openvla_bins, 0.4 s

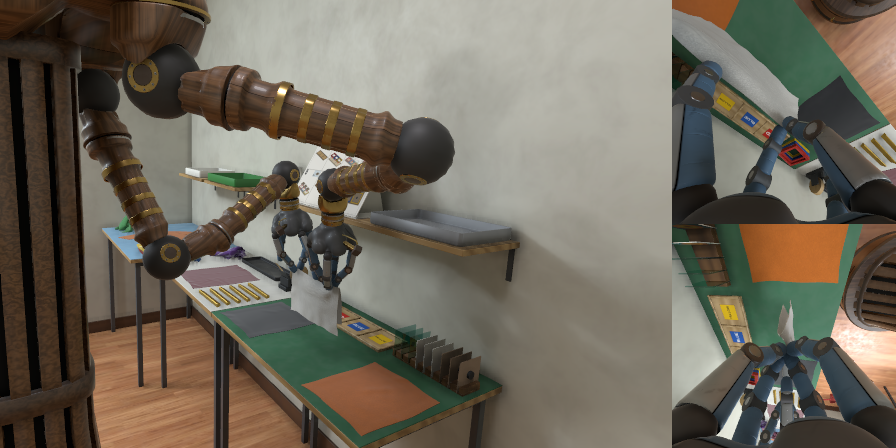R -13 160 1250, -2 92 40, -98 -9 16, 0, tips 0 -8 179, 15 3 177, 2 7 180, -10 1 178. L -120 128 1401, 9 96 25, -84 21 -51, 0, tips 0 11 182, 116 0 177, 0 -8 182, -115 0 177. Base. Camera 627, 5 -98 -17

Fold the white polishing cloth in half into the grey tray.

140 89 106 137 130 109 0 128 128 128 128 128 128 128 128 128 128 128 128 140 88 106 140 128 111 0 128 128 128 128 128 128 128 129 128 128 128 128 128 128 128
